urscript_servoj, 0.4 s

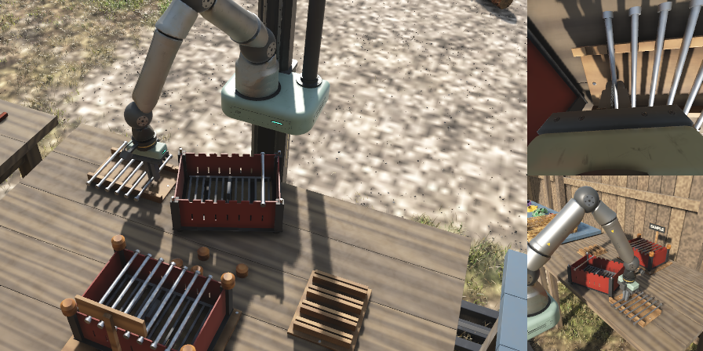R joints 13 40 -9 112 22 32 -40, 482 -147 30, 0 10 -99, 1 -99 -10, 8. Torso joints 582. Base. Camera 1508 586 1189, -69 -26 -68, -38 93 3
servoj([0.2316, 0.6951, -0.1654, 1.9630, 0.3834, 0.5619, -0.7042])
rq_move(236)
set_torso([0.582])
set_base([0.000, 0.000, 0.0000])

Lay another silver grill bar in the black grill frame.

servoj([0.1729, 0.5563, -0.2159, 1.9770, 0.3223, 0.6776, -0.6340])
rq_move(255)
